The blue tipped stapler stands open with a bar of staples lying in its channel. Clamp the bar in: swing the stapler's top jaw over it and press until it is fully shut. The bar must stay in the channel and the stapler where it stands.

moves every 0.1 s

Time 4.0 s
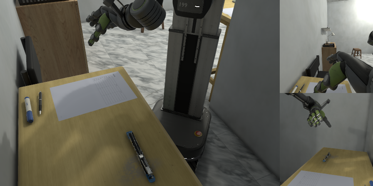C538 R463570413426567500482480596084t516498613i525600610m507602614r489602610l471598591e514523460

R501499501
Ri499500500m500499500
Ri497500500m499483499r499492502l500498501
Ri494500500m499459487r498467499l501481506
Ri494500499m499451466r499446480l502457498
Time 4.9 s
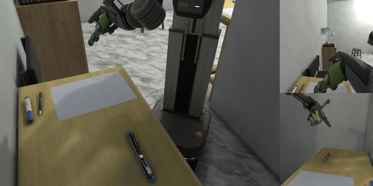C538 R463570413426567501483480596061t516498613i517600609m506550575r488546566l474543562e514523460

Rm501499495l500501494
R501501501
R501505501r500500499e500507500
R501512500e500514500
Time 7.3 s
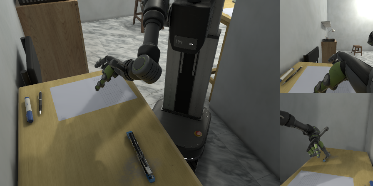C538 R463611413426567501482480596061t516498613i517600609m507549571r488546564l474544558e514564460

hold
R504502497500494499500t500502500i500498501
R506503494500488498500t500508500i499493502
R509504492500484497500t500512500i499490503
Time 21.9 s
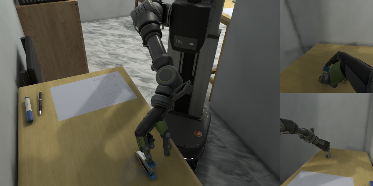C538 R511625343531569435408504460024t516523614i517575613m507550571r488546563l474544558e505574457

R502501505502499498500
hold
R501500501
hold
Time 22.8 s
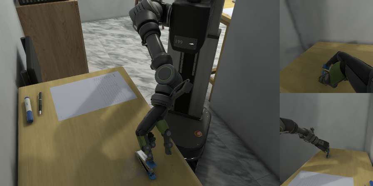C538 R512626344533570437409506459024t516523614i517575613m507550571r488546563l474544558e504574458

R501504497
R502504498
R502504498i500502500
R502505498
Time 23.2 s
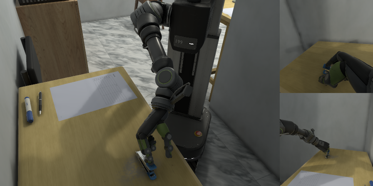C538 R512628342533570436409506459024t516523614i517575613m507550571r488546563l474544558e505576457

R502506498i500502500
R502505498
R502505498
R502505498
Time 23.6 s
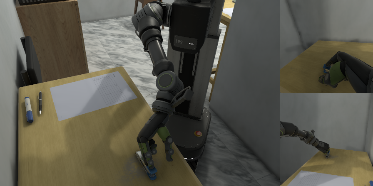C538 R513630341533570436409506459024t516523614i518577613m507550571r488546563l474544558e506579456

R501504498i499501500
R501505499
R501505499
R502506499
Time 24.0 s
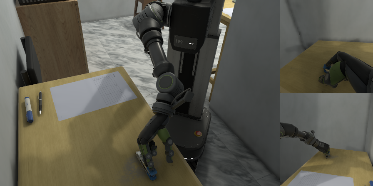C538 R513631341533570436409505459024t516523614i517576613m507550571r488546563l474544558e507580455

R502508499
R500500500
Ri499502500
Ri499501500
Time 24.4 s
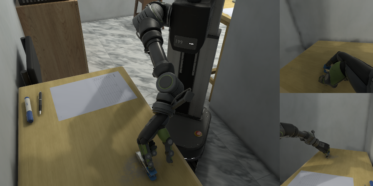C538 R513631341532570436409505459025t516523614i517577613m507550571r488546563l474544558e507580455

hold
R501501501
hold
R501501501500500500500
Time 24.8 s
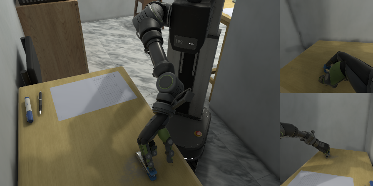C538 R513631341533570436409506459025t516523614i517577613m507550571r488546563l474544558e507580455

hold
R500497501
R499490503
R498479506
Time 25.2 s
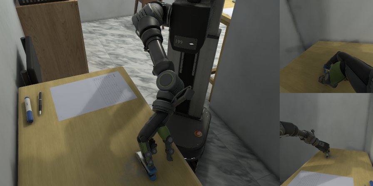C538 R513628341532570436409505459025t516523614i517577613m507550571r488546563l474544558e506578456

R496467509i500499500
R493460516
R489459524
R487466529
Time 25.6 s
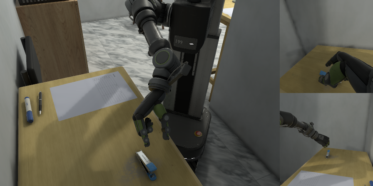C538 R509613349532570436409505460024t516523614i517577613m507550571r488546563l474544558e500566462

R487476528
R491487522
R496494511
hold
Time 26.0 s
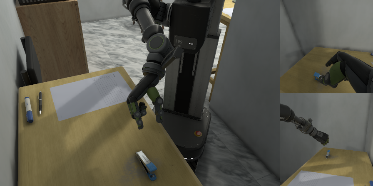C538 R506608356533570436409505459024t516523614i517577613m507550571r488546563l474544558e494558469

hold
hold
hold
hold
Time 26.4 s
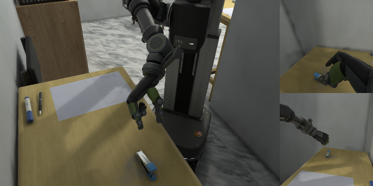C538 R506608356533570436409506459024t516523614i517577613m507550571r488546563l474544558e494559469

hold
hold
hold
hold
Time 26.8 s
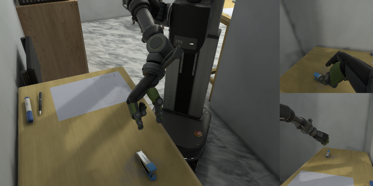C538 R506608356533570436409506459024t516523614i517577613m507550571r488546563l474544558e494559469

done
